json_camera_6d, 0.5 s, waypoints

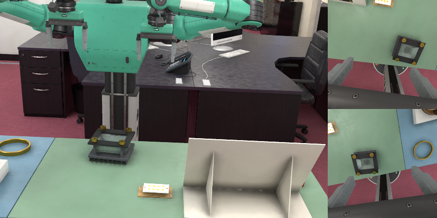R -338 -224 1476, -4 93 36, -100 -6 5, 110. L -29 -185 1517, -4 93 36, -100 -6 5, 110. Base. Camera 805, 4 -93 -35
{"right": {"position": [-0.338, -0.224, 1.476], "rotation": [-0.068, 0.358, -0.931, -0.997, -0.060, 0.050], "gripper": 0.110}, "left": {"position": [-0.029, -0.185, 1.517], "rotation": [-0.066, 0.358, -0.931, -0.997, -0.059, 0.049], "gripper": 0.110}, "base": [0.000, 0.000, 0.000]}

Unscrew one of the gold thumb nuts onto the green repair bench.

{"right": {"position": [-0.330, -0.231, 1.482], "rotation": [-0.067, 0.352, -0.934, -0.997, -0.065, 0.048], "gripper": 0.110}, "left": {"position": [-0.021, -0.190, 1.523], "rotation": [-0.066, 0.352, -0.934, -0.997, -0.064, 0.046], "gripper": 0.110}, "base": [-0.077, 0.070, -0.055]}
